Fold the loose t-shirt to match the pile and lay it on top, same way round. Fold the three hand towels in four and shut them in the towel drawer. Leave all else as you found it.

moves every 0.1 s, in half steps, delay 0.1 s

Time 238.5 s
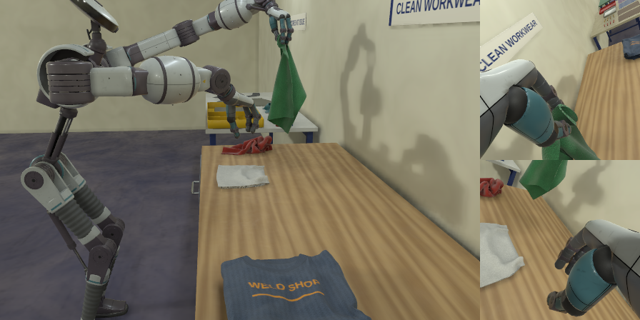C517 R505576621513598512573483567043t521527653i530590655m506590654e387523531 L550498733514597478448526581003t523457653i529433655m506435655e434491807

B501474500
B501472500
B501469500
B502467501
B502465501
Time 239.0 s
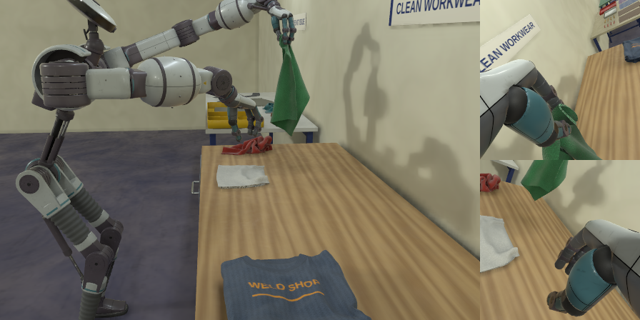C517 R506576608513598512572483567043t521527653i530590655m506590654e389523518 L551498720514597478448526581003t523457653i529433655m506435655e435491793

B502464501
B501463500
B502462500
B502460501
B502459501
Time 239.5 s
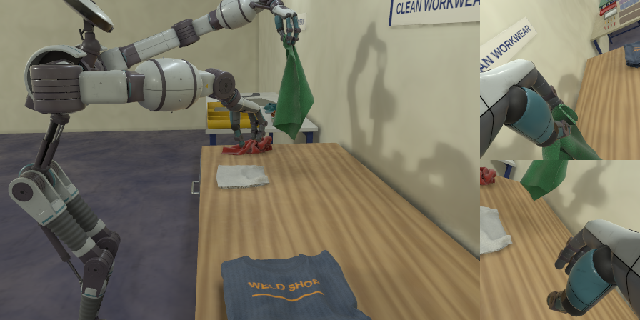C517 R509576589513598512572483567043t521527653i530590655m506590654e391523499 L553498702514597478447526581003t523457653i529433655m506435655e437491775

B502459501
B502458501
B502458501
B502458501
B502459500
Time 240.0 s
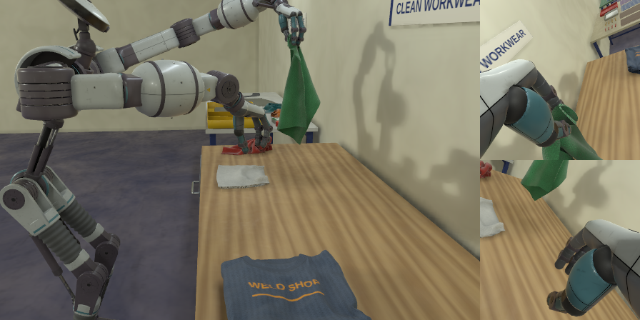C517 R511576569513598512572483567043t521527653i530590655m506590654e395523478 L556498681514597478447526581003t523457653i529433655m506435655e439491754

B502459500
B502459501
B502460501
B501461501
B501463500
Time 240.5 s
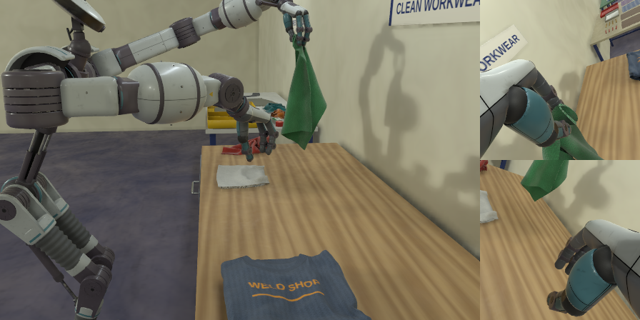C517 R514576548513598512572482567043t521527653i530590655m506590654e398523457 L558498661514597479447526581003t523457653i529433655m506435655e441491733

B502464501
B502466501
B502468501
B501470500
B501472500
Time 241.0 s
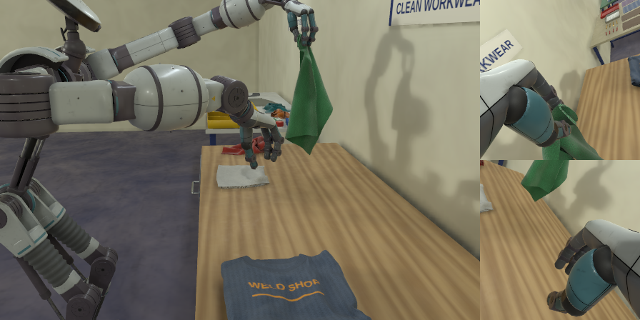C517 R516576530513598512572482567043t521527653i530590655m506590654e400523439 L560498643514597479447526581003t523457653i529433655m506435655e443491715

B501474500
B501477501
B501480501
B501482500
B501485500
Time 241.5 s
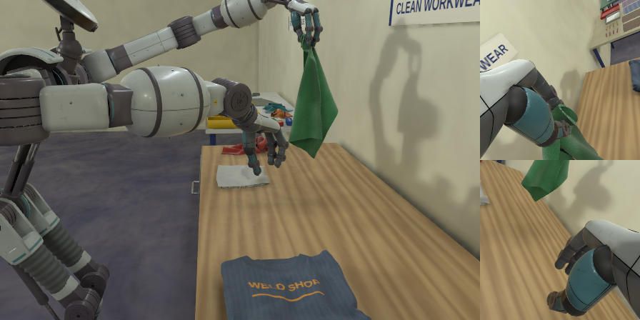C517 R518576517513598512572482568043t521527653i530590655m506590654e402523426 L561498630514597479447526581003t523457653i529433655m506435655e444491702

B501488500
B500491500
B500494500
B500497500
hold
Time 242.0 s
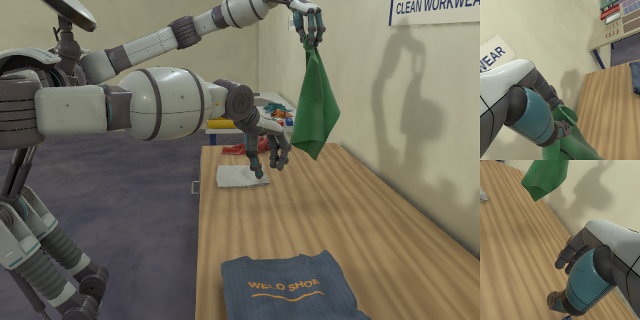C517 R519576512513598512572482568043t521527653i530590655m506590654e402523420 L562498624514597479447526581003t523457653i529433655m506435655e445491696

hold
hold
hold
hold
hold
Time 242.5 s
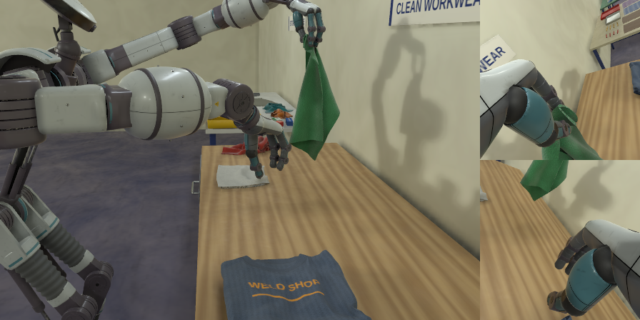C517 R519576512513598512572483568043t521527653i530590655m506590654e403523420 L562498625514597479447526581003t523457653i529433655m506435655e445491696

hold
hold
hold
hold
hold
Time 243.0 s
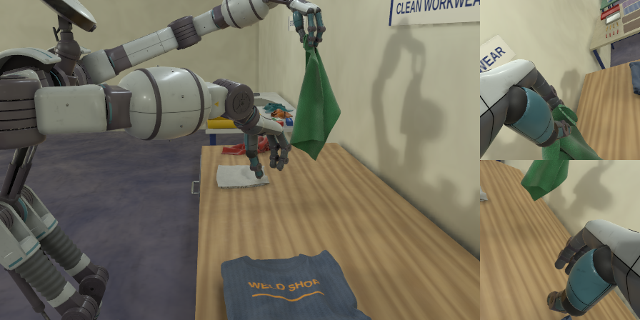C517 R519576512513598512572483568043t521527653i530590655m506590654e403523420 L562498625514597479447526581003t523457653i529433655m506435655e445491696

hold
hold
hold
hold
hold
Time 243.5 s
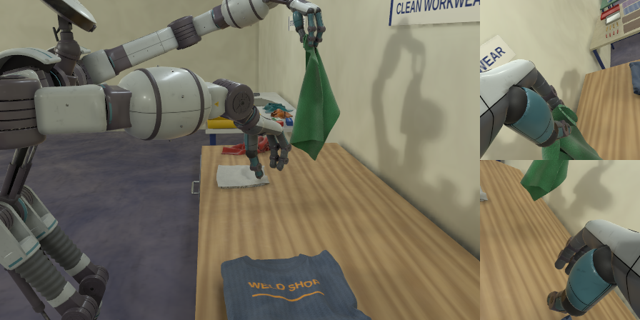C517 R519576512513598512572483568043t521527653i530590655m506590654e403523420 L562498625514597479447526581003t523457653i529433655m506435655e445491696

hold
hold
hold
hold
hold
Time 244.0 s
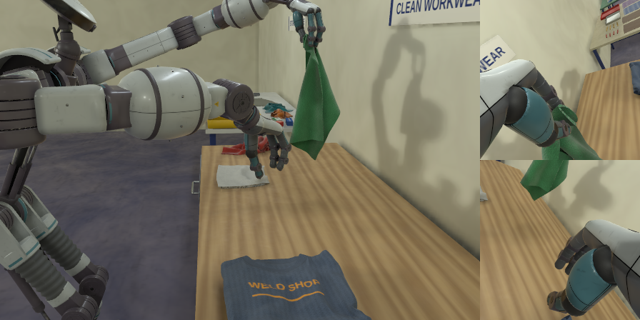C517 R519576512513598512572483568043t521527653i530590655m506590654e403523420 L562498625514597479447526581003t523457653i529433655m506435655e445491696

hold
hold
hold
R500500502502502500500 L500500500500496500500
R499500504504506501500 L500502498500494500500
R497502506506510501500 L498504498500492500500
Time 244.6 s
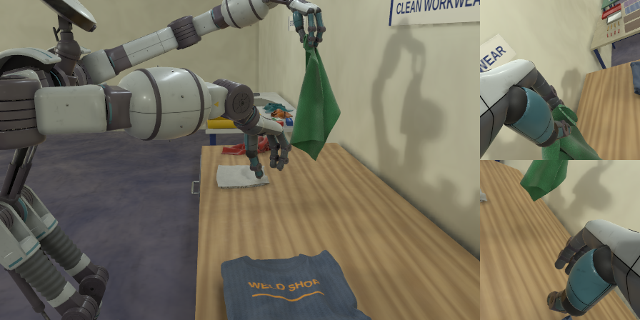C517 R519576512513598513572482567043t521527653i530590655m506590654e402523420 L562498625514597479445526580003t523457653i529433655m506435655e445490697

R497502508506510501500 L498504498500488500500
R496502509506512501500 L498504498500486498500
R496500509508514503500 L498504498500486498500
R496502511509516504500 L498508498500484500500
R496502511510518502500 L500510498500480500500
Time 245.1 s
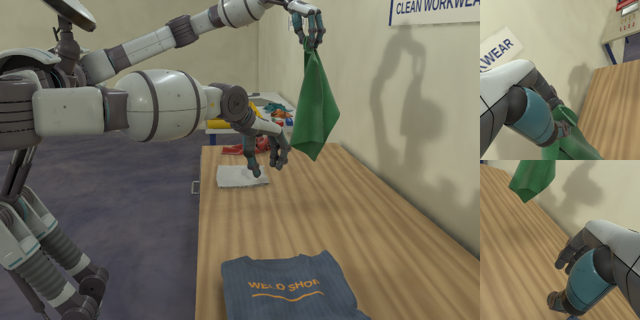C517 R518576514512598517580480557043t521527653i530590655m506590654e401523420 L562500624517597481437526573003t523457653i529433655m506435655e442489700

R496504513510518502500 L501510496500478500500
R496504513511520504500 L499508496500478498500e479476513
R495504515513522504500 L499508496500478498500e478472510
R493502517514522503500 L499510496500476500500
R493502517512522502500 L499510496500474500500
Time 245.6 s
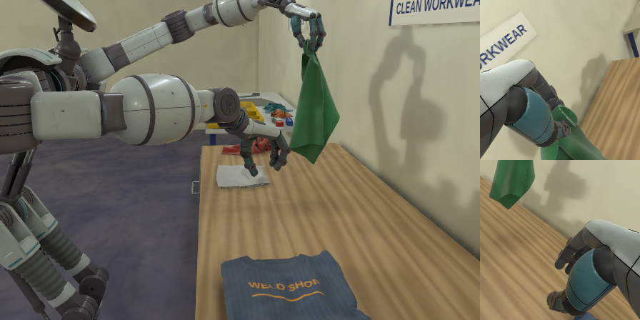C517 R517577518513596525589478540043t521527653i530590655m506590654e400525419 L562503623520597484424526559003t522457653i529433655m506435655e438485703

R493504517511522504500 L499510496500474498500
R495504515513524504500 L499512496500474498500
R495504515514524503500 L499510494500476498500
R495504515514522503500 L499510494500476500500e486462487
R493504517511522504500e504498501 L499510494500474500500e487458483
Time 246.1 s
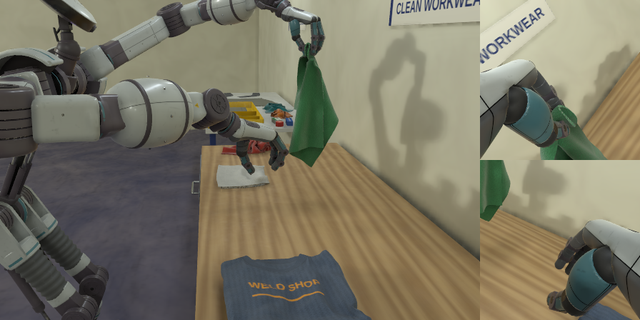C517 R516578523516593533596477518043t521527653i530590655m506590654e400526419 L562506622524597489412526541003t521457653i529433655m506434655e434478703

R493504517511522504500e508496503 L499510496502474500500
R493502517514524503500 L499510496502476498500
R493506517513524504500 L501512496502476498500
R495504517511522504500 L501510494500474500500e501484482
R495504517511522504500 L501510494500474500500e509496485
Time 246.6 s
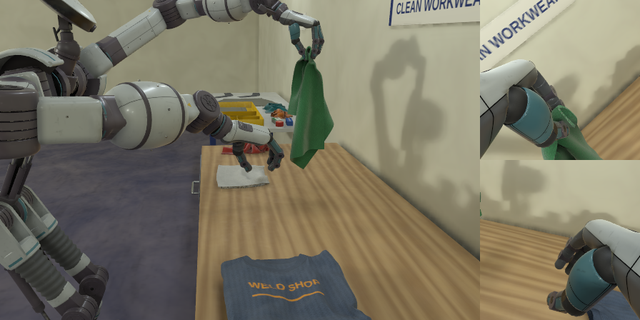C517 R514579527520589541598480495043t521527653i530590655m506590654e401527419 L562509621525597495406526520003t520457653i529434655m506434655e431469699

R495504515513524504500 L501512494502474500500e509496483
R495504517513524504500 L499510494502474500500
R495504517512522502500 L499510494502474500500e510494479
R493504517512522502500 L499510494500476498500e515506484
R495504517511522504500 L501512494500476500500e516504481
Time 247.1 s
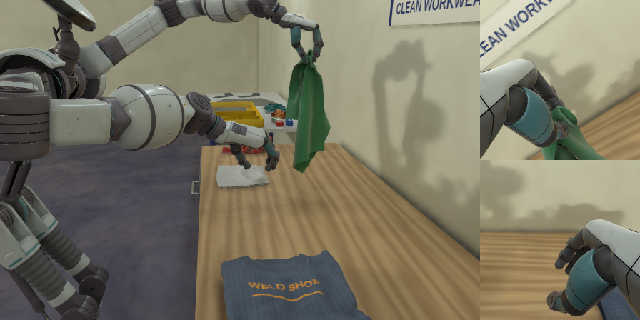C517 R513579532527585546595485473043t521527653i530590655m506590654e404528421 L562511620526597500403526498003t519457653i529434655m506433655e433467694

R497504518513522504500 L501514494502474500500
R496504520513522504500 L501510494502474500500
R495506517511524504500 L499512494502474500500
R495504517511524504500 L499510494500476500500
R497502518511522504500 L499510494502476500500
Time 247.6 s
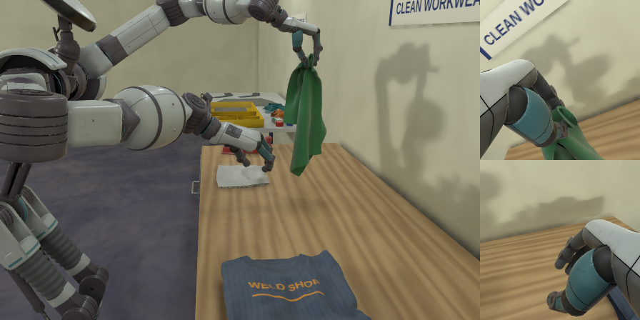C517 R512580536534580549588493452043t521527653i530590655m506590654e410529424 L562515619525597506406526476003t519457653i529434655m506433655e437467688

R496504520513522504500 L501510494502474500500e512486457
R496506524514520501500 L501510494502474500500e512486455
R496508532515516495500 L499510492500474500500
R497508540516512489500e531514518 L499512492502474500500e522510467
R496508546519508485500e531518520 L501512494502474500500e527522472
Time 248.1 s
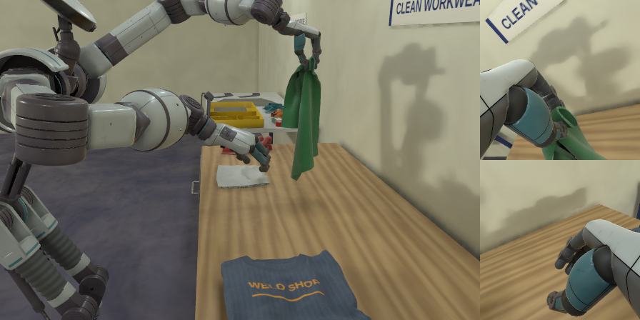C517 R512581543543573553578500438043t521527653i530590655m506590654e418532428 L562517617523597511414526456003t518457653i529434655m506433655e440464678

R499510549519506483500 L503514496502476500500
R499510551519506483500 L503514496502476500500
R501508549519506483500 L499508492500476500500
R500508547519506483500 L499508492500476500500
R502508545517506485500 L499508494502478500500t507472490
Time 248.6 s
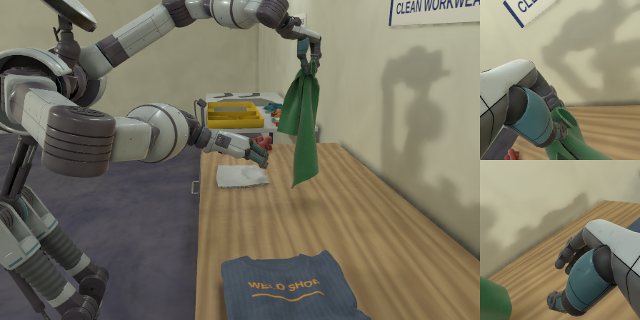C517 R512583556556556561574499433043t521527653i530590655m506590654e426539434 L563520616520597516426525438003t517457653i529434655m506433656e446468670

R503508541515506486500e526556527 L501510496502480500500
R503506537514504488500e516566525 L501510496502482500500
R502508533514504488500e510568524 L500508498500482500500e517516475
R501504529512504488500e510558524 L501504496500484500500m501512494e517522483
R502504525510504490500e508550522 L500504498500488500500
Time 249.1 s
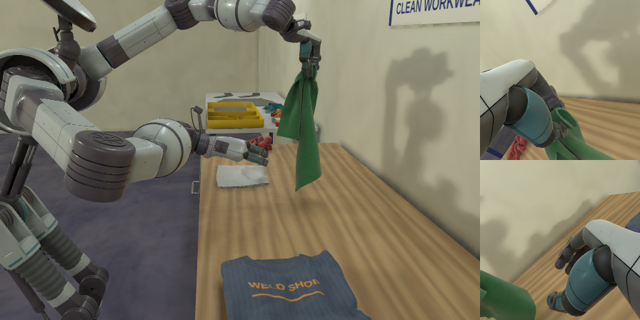C517 R513584566564542565571500430043t521527653i530590655m506590654e432553441 L563522616517597519437526426003t517457653i529435655m506433656e449470662

R502504521508504491500e507542519 L500506498502490500500
R501504516507502493500e503536517 L500504498502492500500
R500502510e500524510
L498500498500498500500
L498498500500498500500
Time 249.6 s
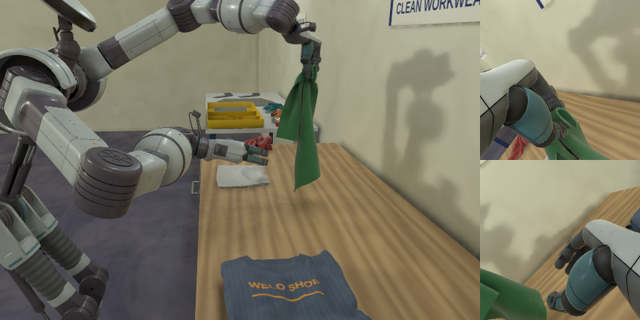C517 R514584570567534566570500429043t521527653i530590655m506590654e434563445 L563524615516597521442526423003t516457653i529435655m506433656e452472659

hold
hold
hold
hold
hold
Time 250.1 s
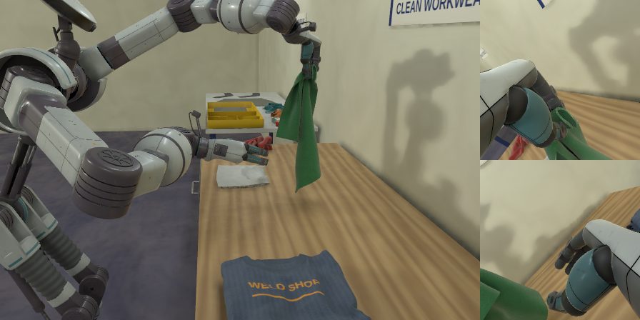C517 R514584570567534566570500429043t521527653i530590655m506590654e433563445 L563524615515597521443526422003t516457653i529435655m506433656e452472659

L500498500
hold
hold
hold
hold
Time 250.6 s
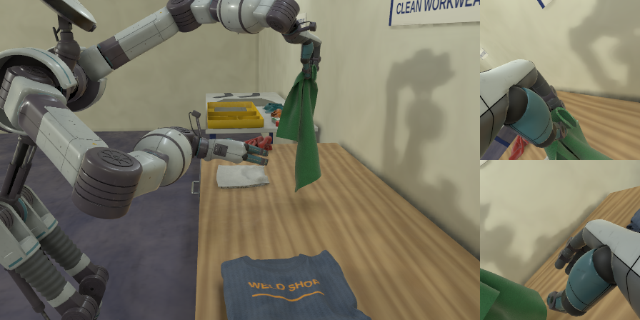C517 R514584570567534566570500429043t521527653i530590655m506590654e433563445 L563524615515597521443526422003t516457653i529435655m506433656e452472659

hold
hold
hold
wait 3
R501498504500502500500 L500500500500496500500
R504494511500504502500e511518518 L500500500500494500500
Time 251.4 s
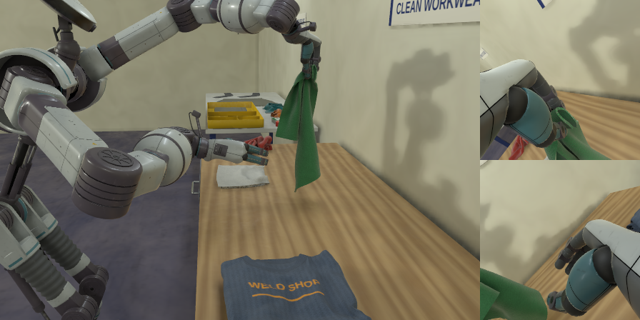C517 R514584570567534566570500429043t521527653i530590655m506590654e433563445 L563524615515597521443526422003t516457653i529435655m506433656e452472659

R507492518498506502500e517528528 L500500500500490500500
R508492522498508502500e520532534 L502500500500488500500
R509488526498510502500e525536543 L502500500500484500500
R509488528497510504500e524546549 L500498500500482500500
R511490530497510504500e523552553 L500502498500482502500
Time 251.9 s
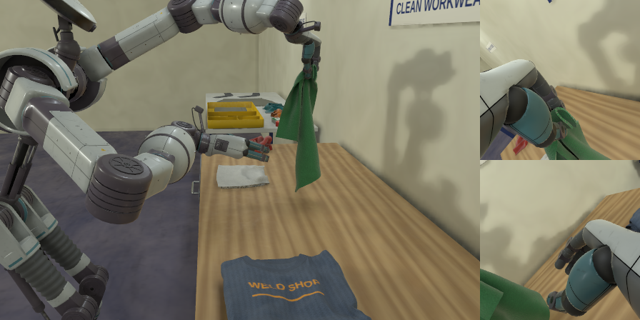C517 R515582574570536561566500425043t521527653i530590655m506590654e438569452 L563523615514597522450526417003t516457653i529435655m506433656e453473655

R511488530497510504500e522554559 L500500498502482502500
R511486530498512502500e519552562 L500500498502482500500
R511488530500512502500e517554564 L500500500502482498500
R510486532500512502500e516552566 L502498500500482500500
R510488532497510504500e516548568 L500502500500482500500
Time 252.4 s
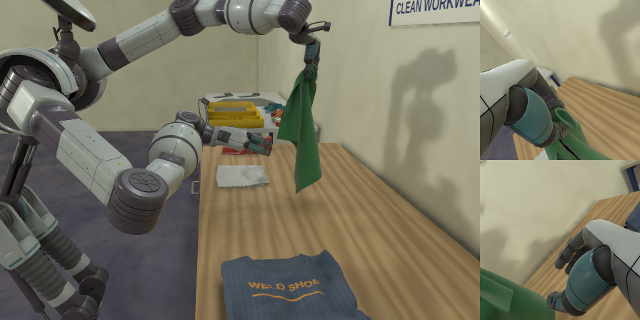C517 R518579582574540554559501419043t521527653i530590655m506590654e443582467 L563523615510597524464526410003t516457653i529435655m506433656e455476647

R511488530497510504500e521532565 L502500500500482500500
R511488528498512502500e526514560 L500500498502482500500
R511488528498512502500e530502558 L500500500502480500500
R511486530498510502500 L500498498500482500500
R511486530497510504500 L500500500500482500500
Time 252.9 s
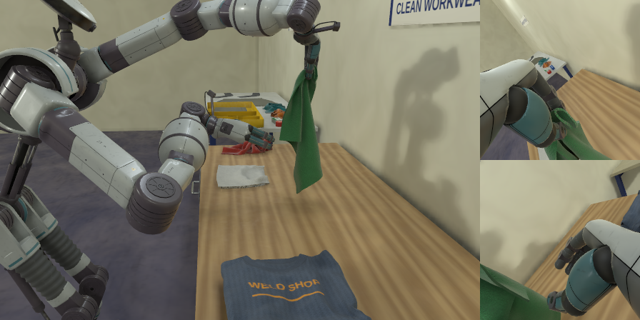C517 R521576589578543546551501414043t521527653i530590655m506590654e449589482 L563524615506597525479526406003t515457653i529435654m506433656e458480638

R511486530497510504500 L500500498500482500500e512530468
R511488528497510504500 L500500500502482500500
R510490524498508502500e513510551 L502502500502486500500
R507490519498508502500e504518545 L500500500502490500500
R501496514e499520536 L498498500500492500500e500504476
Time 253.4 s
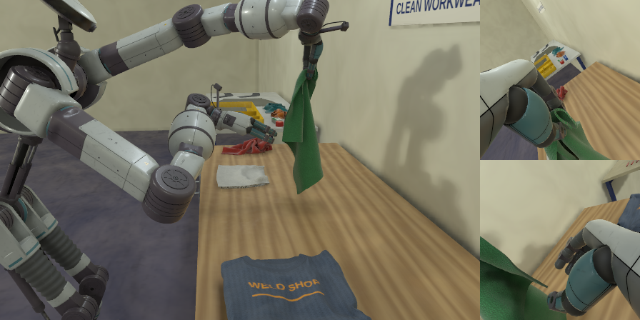C517 R524573596580546539543500410043t521527653i530590655m506590654e455590496 L563524615502597526494526404003t515457653i529436654m506433656e460486630

R501496508e498510520 L498498498500494500500e497498481
R500500502500502500500
hold
hold
hold
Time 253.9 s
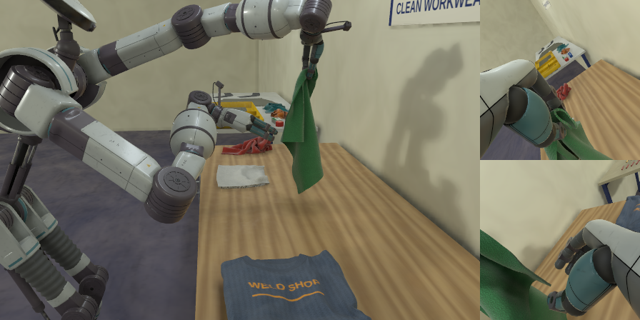C517 R525572598580547536541500409043t521527653i530590655m506590654e455592501 L563524615500597526498526403003t515457653i529436654m506433656e460486626

R500500500 L500498502
hold
L500496502
hold
hold
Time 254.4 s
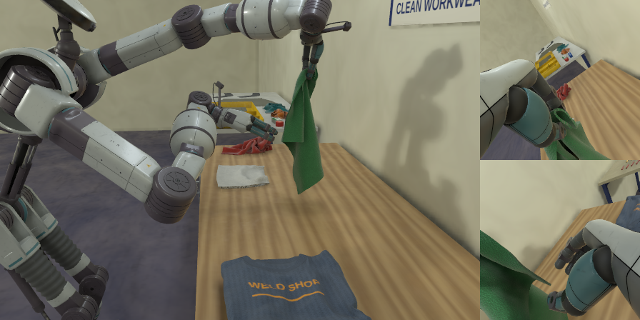C517 R525572598581547536541500409043t521527653i530590655m506590654e455592501 L563523615500597526498526403003t515457653i529436654m506433656e460486627

hold
hold
hold
hold
hold
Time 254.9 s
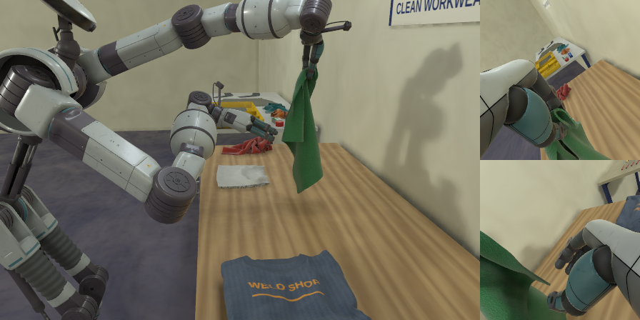C517 R525572598581547536541500409043t521527653i530590655m506590654e455592501 L563523615500597526498526403003t515457653i529436654m506433656e460486627

hold
hold
hold
hold
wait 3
R508502501
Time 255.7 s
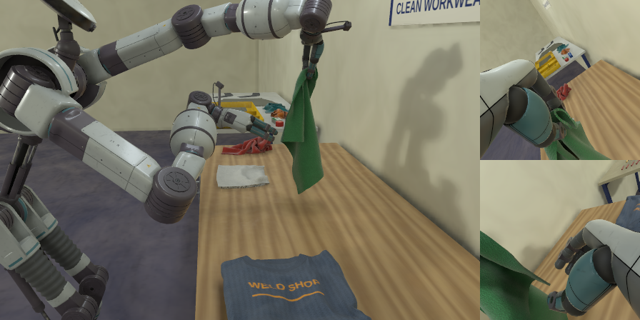C517 R525572598581547536541500409043t521527653i530590655m506590654e455592501 L563523615500597526498526403003t515457653i529436654m506433656e460486627

R518504501
R528506503
R534506504
R535506506e506492503
R536508504e508490501
